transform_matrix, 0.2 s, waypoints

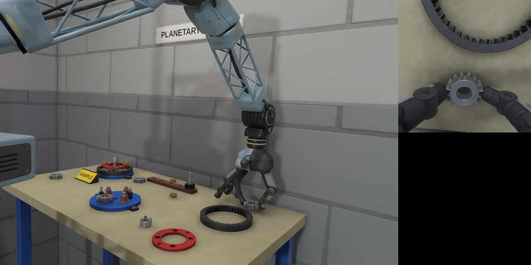R 697 -454 30, 1 1 -100, 27 96 1, 42, tips 0 -34 176, 30 110 168, 0 31 178, -30 108 170. Base. Camera -239 -569 348, 94 31 -11, 32 -95 5
matrix: -0.964 0.267 0.006 0.697 0.267 0.964 0.006 -0.454 -0.004 0.007 -1.000 0.030; gripper: 0.042; thumb: 0.000 -0.034 0.176; index: 0.030 0.110 0.168; middle: 0.000 0.031 0.178; ring: -0.030 0.108 0.170
base: 0.000 0.000 0.000

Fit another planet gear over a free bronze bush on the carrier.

matrix: -0.942 0.335 0.006 0.692 0.335 0.942 0.006 -0.432 -0.004 0.007 -1.000 0.057; gripper: 0.028; thumb: 0.000 -0.015 0.170; index: 0.030 0.103 0.173; middle: 0.000 0.002 0.168; ring: -0.030 0.109 0.170
